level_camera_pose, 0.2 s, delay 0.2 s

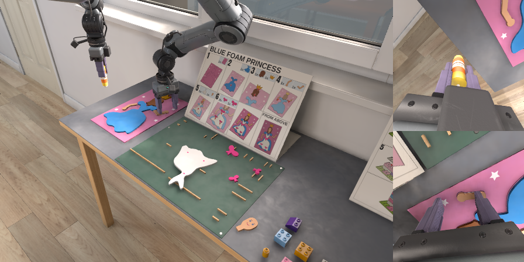R -120 657 1034, 0 100 0, -86 0 -52, 60. L -402 561 1165, -1 100 0, -2 0 -100, 26. Base. Camera 1391, 0 60 80, 100 0 0
R470664509500600500414500448060 L399640541499600500498500400026 B500500500

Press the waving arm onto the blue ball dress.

R470664508500600500414500448061 L400640541499600500498500400015
